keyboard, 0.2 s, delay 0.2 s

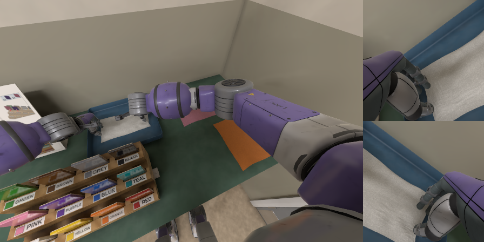R -196 492 374, -1 100 3, -38 -3 92, 28, tips 13 26 124, 24 69 128, 2 69 127, -13 67 122. L -389 492 294, -1 100 3, 39 3 -92, 27, tips 14 -26 124, 23 -68 128, 3 -67 127, -13 -68 123. Base. Head -15 55. Camera 541, 0 82 57, 100 0 0

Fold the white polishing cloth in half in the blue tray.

R> a1 f1 z26 thumb 1 1 0 middle 0 2 0 L> d1 f1 z26 thumb 1 -1 0 middle 0 -1 0
